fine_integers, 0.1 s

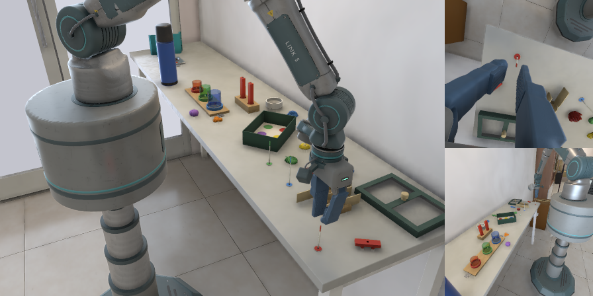R 440 -454 110, 0 -1 -100, -10 100 -1, 20. Base. Camera 35 -1042 685, 25 82 -51, 95 -32 -4
43952,-45400,11038,1549,-31363,119,2011,0,0,0

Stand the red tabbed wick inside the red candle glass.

43960,-45432,10295,1546,-31361,108,2011,3,-5,1
